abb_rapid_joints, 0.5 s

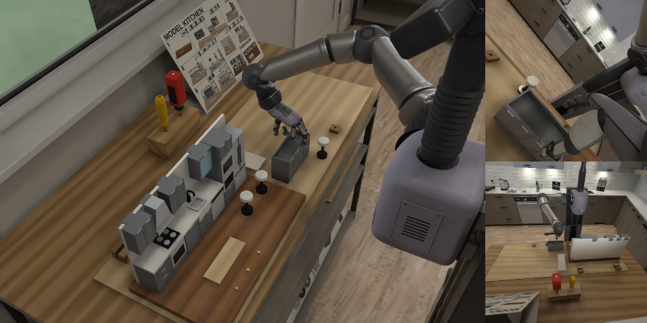R joints 109 47 52 83 -55 -102 -151, 431 -249 136, -1 0 -100, -100 3 1, 69, tips 13 -2 105, 20 80 105, 5 80 106, -8 34 56. Torso joints 826. Base. Camera 47 664 993, 37 -62 -69, -88 -48 -4
MoveAbsJ [108.9,46.6,52.4,82.7,-55.0,-101.6,-151.2], vmax, fine, tool0;
g_MoveTo 69.2;
Set_thumb [12.6,-1.9,104.7];
Set_index [20.4,79.8,105.4];
Set_middle [5.1,80.0,105.5];
Set_ring [-8.2,33.8,55.5];
Set_torso [826.2];
Set_base [0.0,0.0,0.0];

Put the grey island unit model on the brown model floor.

MoveAbsJ [105.4,47.3,52.6,80.8,-57.5,-100.0,-153.5], vmax, fine, tool0;
g_MoveTo 68.9;
Set_thumb [12.7,-1.9,104.7];
Set_index [20.4,80.0,105.4];
Set_middle [5.1,80.2,105.5];
Set_ring [-8.3,33.8,55.6];
Set_base [0.0,0.1,0.0];
